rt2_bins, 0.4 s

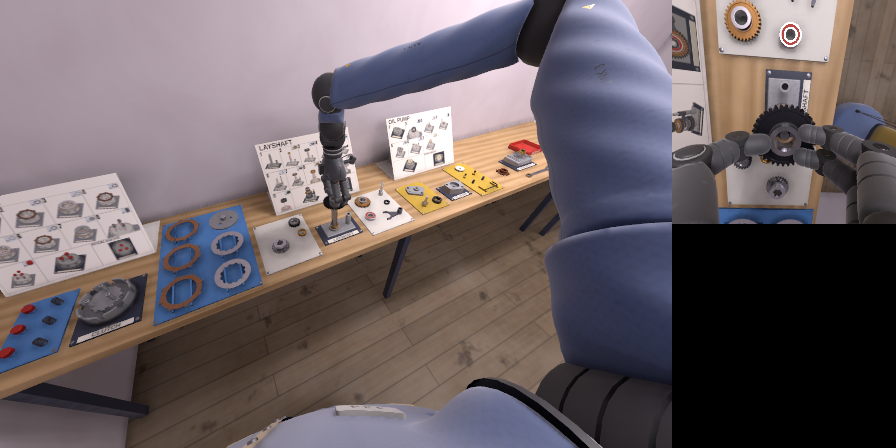R 772 -116 958, -3 0 -100, -96 -28 3, 27, tips 0 -26 158, 15 25 160, -15 22 160. Camera 138 -18 1478, 70 -12 -71, -17 -99 0

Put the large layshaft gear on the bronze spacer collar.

0 128 128 107 128 128 128 234 128 128 128 128 127 127 128 127 128
